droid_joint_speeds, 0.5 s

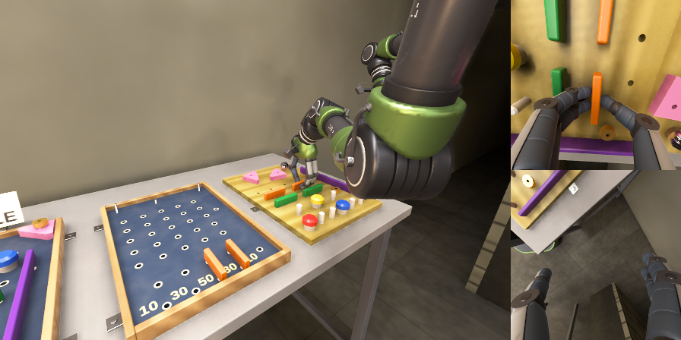R joints -14 73 3 10 -115 15, 686 -52 185, 0 0 -100, 100 0 0, 126, tips 0 -75 146, 12 74 147, -12 74 147. L joints -4 7 92 -25 -67 -140, 567 226 20, 0 0 -100, 84 54 0, 11, tips 0 15 145, 12 -14 146, -12 -13 147. Torso joints 723. Base. Camera -129 412 336, 93 -5 -36, -5 -100 0

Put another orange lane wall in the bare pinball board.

[0.00, 0.00, 0.00, 0.00, 0.00, 0.00, 0.00, 0.000, 0.000, 0.000, 0.000, 0.000, 0.000, 0.000, 0.000, 0.000, 0.00, 0.00, 0.00, 0.00, 0.00, 0.00, 1.00, 0.000, -0.032, -0.015, 0.000, 0.024, -0.009, 0.000, 0.025, -0.011, 0.000, 0.000, 0.000, 0.000]
